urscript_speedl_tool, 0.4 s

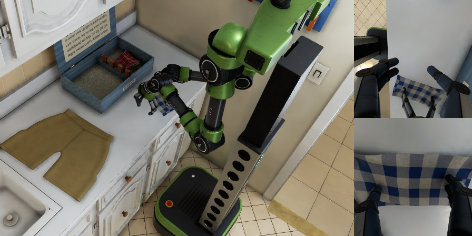R 133 1523 1413, 1 100 0, 72 0 -70, 126, tips 0 -76 145, 12 74 147, -12 74 146. L 60 1423 1221, 2 100 -2, -84 3 54, 59, tips 0 39 145, 12 -38 147, -12 -37 147. Base. Camera 1539, 12 77 63, 99 -15 0

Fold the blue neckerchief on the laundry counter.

speedl(in_tool([0.000, -0.002, 0.001, -0.02, 0.00, -0.18]), a=5) # right
rq_move(0) # right
set_thumb([0.000, 0.000, 0.000]) # right
set_index([0.000, 0.000, 0.000]) # right
set_middle([0.000, 0.000, 0.000]) # right
speedl(in_tool([0.000, 0.000, 0.000, 0.00, 0.00, 0.00]), a=5) # left
rq_move(135) # left
set_thumb([0.000, 0.000, 0.000]) # left
set_index([0.000, 0.000, 0.000]) # left
set_middle([0.000, 0.000, 0.000]) # left
set_base([0.000, 0.000, 0.000])
